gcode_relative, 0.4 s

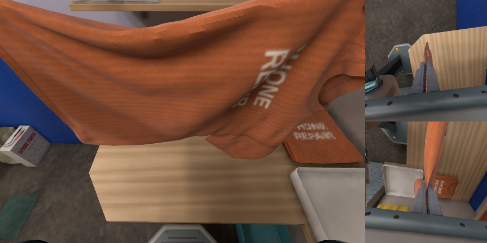R 382 -243 1357, 2 -21 -98, 100 0 2, 4. L 382 280 1357, 2 0 -100, 100 1 2, 4. Base. Head 0 50. Camera 131 0 1407, 64 0 -77, 0 -100 0

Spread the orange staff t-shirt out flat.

T1 G91 G1 X-60.9 Y-1.6 Z-3.5 A-0.1 B-1.4 C-0.4 S0.9
T2 G91 G1 X-61.0 Y5.1 Z-3.7 A0.0 B-1.5 C-0.1 S1.4
